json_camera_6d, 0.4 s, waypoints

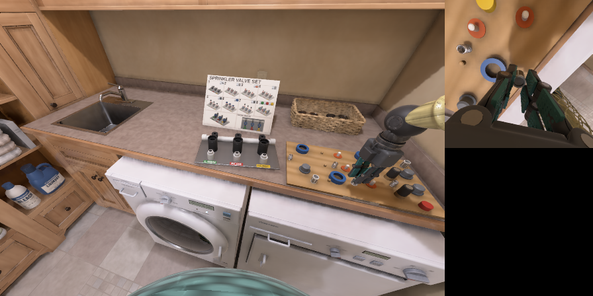R 501 103 591, 0 76 65, 5 64 -76, 19. Base. Camera 558, 0 -76 -65
{"arm": {"position": [0.501, 0.103, 0.591], "rotation": [0.999, -0.034, 0.038, 0.051, 0.645, -0.763], "gripper": 0.019}, "base": [0.000, 0.000, 0.000]}

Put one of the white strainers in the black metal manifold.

{"arm": {"position": [0.402, 0.021, 0.621], "rotation": [0.871, -0.313, 0.379, 0.492, 0.561, -0.666], "gripper": 0.000}, "base": [0.000, 0.000, 0.000]}
